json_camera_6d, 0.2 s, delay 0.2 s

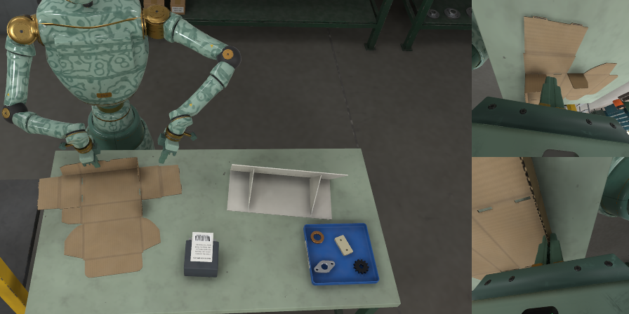R -555 27 1944, 13 54 83, -17 -81 56, 3. L -291 11 1913, -42 74 53, 17 63 -75, 0. Base. Camera 1699, 7 -58 -81
{"right": {"position": [-0.555, 0.027, 1.944], "rotation": [-0.976, 0.217, 0.014, -0.173, -0.812, 0.558], "gripper": 0.003}, "left": {"position": [-0.291, 0.011, 1.913], "rotation": [0.894, 0.228, 0.387, 0.165, 0.635, -0.755], "gripper": 0.000}, "base": [0.000, 0.000, 0.000]}

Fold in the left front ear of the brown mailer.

{"right": {"position": [-0.557, 0.024, 1.938], "rotation": [-0.971, 0.237, 0.044, -0.172, -0.810, 0.560], "gripper": 0.000}, "left": {"position": [-0.215, 0.058, 1.945], "rotation": [0.846, 0.324, 0.424, 0.184, 0.570, -0.801], "gripper": 0.000}, "base": [0.000, 0.000, 0.000]}
